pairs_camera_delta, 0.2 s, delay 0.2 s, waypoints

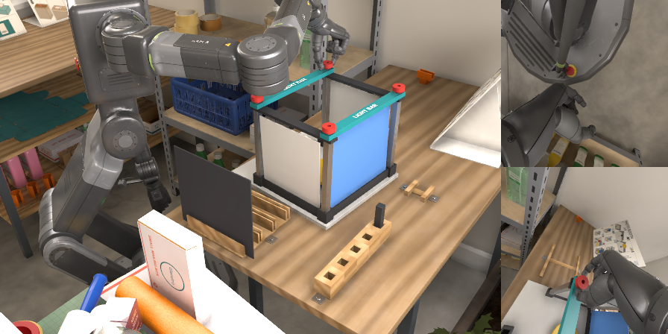R 205 -277 1399, 5 84 54, 81 -35 47, 17, tips 14 25 124, 16 67 125, 7 45 63, -10 43 56, -22 42 51. L -361 139 2050, -7 16 98, -33 -93 13, 27, tips 15 -17 124, 15 -76 126, 7 -44 74, -10 -40 66, -21 -39 59. Base. Camera 1629, -5 -83 -56

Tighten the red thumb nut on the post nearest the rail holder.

R: position x=+0 y=+0 z=+0 rotation rx=-1.7 ry=-37.9 rz=-24.9 grip=+2 thumb thumb_x=+0 thumb_y=-2 thumb_z=+0 index index_x=+0 index_y=+1 index_z=+0 middle middle_x=+0 middle_y=-1 middle_z=+4 ring ring_x=+0 ring_y=-2 ring_z=+2 little little_x=+1 little_y=-2 little_z=+2 | L: position x=+0 y=+0 z=+0 grip=-1 thumb thumb_x=+0 thumb_y=+0 thumb_z=+0 index index_x=+0 index_y=+1 index_z=+0 middle middle_x=+0 middle_y=+0 middle_z=+0 ring ring_x=+0 ring_y=+0 ring_z=-1 little little_x=+0 little_y=+0 little_z=+0 | base forward=+0 left=+0 turn_left=+0.0
